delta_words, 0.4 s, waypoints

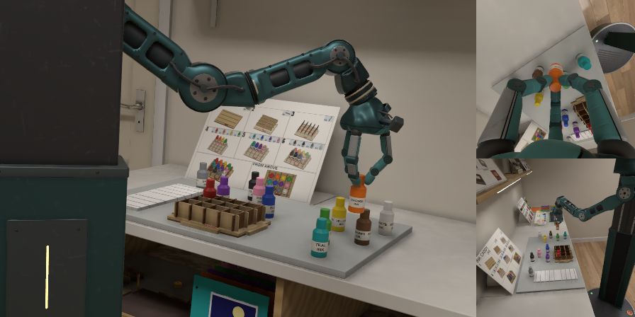R 260 233 1210, 0 100 1, -100 0 7, 13, tips 0 -15 152, 12 7 152, -13 7 151. Base. Camera 405, 1 17 98, 100 -7 0

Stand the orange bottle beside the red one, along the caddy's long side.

R left 73 up 13 away 51 tipaway 0 open 16t500531479i464479467m534480469 B500500500
